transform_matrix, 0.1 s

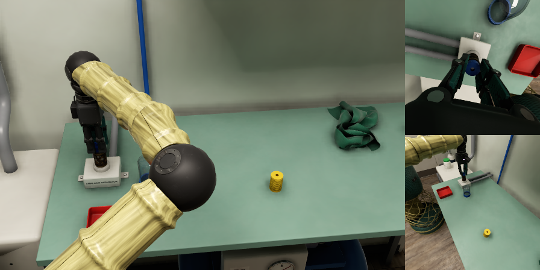R 700 0 1028, 1 0 -100, -83 -55 0, 26. Camera -5 -762 1824, 68 41 -61, 52 -86 0
matrix: 0.555 -0.832 0.006 0.700 -0.832 -0.555 -0.005 0.000 0.007 -0.002 -1.000 1.028; gripper: 0.026

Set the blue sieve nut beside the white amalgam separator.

matrix: 0.872 -0.490 0.000 0.699 -0.490 -0.872 -0.006 0.000 0.004 0.005 -1.000 1.029; gripper: 0.000
